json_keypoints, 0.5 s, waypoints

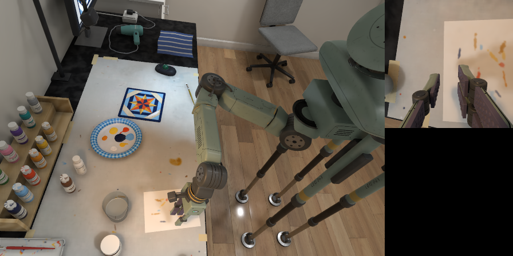R 650 273 76, 27 15 -95, 15 -98 -12, 25. Camera 727 545 907, -12 -62 -78, -99 2 14
{"arm": {"points": [616.8, 254.4, 189.6, 646.3, 295.1, 78.3, 652.9, 250.6, 73.0]}}

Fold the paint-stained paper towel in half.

{"arm": {"points": [659.2, 290.6, 139.5, 656.2, 311.3, 19.4, 662.3, 269.5, 19.5]}}
